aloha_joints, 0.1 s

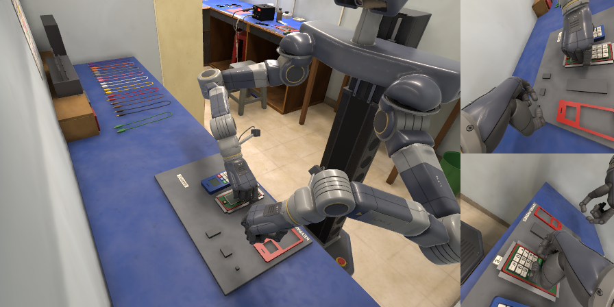R joints 30 75 -92 94 94 -57 -30, 417 17 24, -4 -1 -100, 2 100 -1, 8, tips 18 30 107, 18 63 108, 6 44 67, -10 41 60, -22 40 54. L joints 58 68 -69 96 81 -77 -19, 505 204 104, 0 0 -100, -65 76 0, 7, tips 18 -31 106, 18 -63 107, 7 -43 74, -10 -40 66, -22 -39 60. Torso joints 471. Base. Camera 805 496 673, -44 -66 -61, -85 53 4
[1.010, 1.192, -1.200, 1.679, 1.414, -1.341, -0.328, 0.07, 0.018, -0.031, 0.106, 0.018, -0.063, 0.107, 0.007, -0.043, 0.074, -0.010, -0.040, 0.066, -0.022, -0.039, 0.060, 0.528, 1.309, -1.610, 1.635, 1.640, -0.995, -0.521, 0.09, 0.018, 0.030, 0.107, 0.018, 0.063, 0.108, 0.006, 0.044, 0.067, -0.010, 0.041, 0.060, -0.022, 0.040, 0.054, 0.471, 0.000, 0.000, 0.000]

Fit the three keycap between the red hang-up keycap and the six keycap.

[1.010, 1.192, -1.200, 1.680, 1.414, -1.341, -0.328, 0.07, 0.018, -0.031, 0.107, 0.018, -0.063, 0.107, 0.007, -0.043, 0.074, -0.010, -0.040, 0.066, -0.021, -0.039, 0.059, 0.541, 1.322, -1.599, 1.665, 1.643, -1.007, -0.500, 0.08, 0.018, 0.031, 0.107, 0.018, 0.063, 0.108, 0.006, 0.044, 0.073, -0.010, 0.041, 0.065, -0.021, 0.039, 0.058, 0.471, 0.000, 0.000, 0.000]
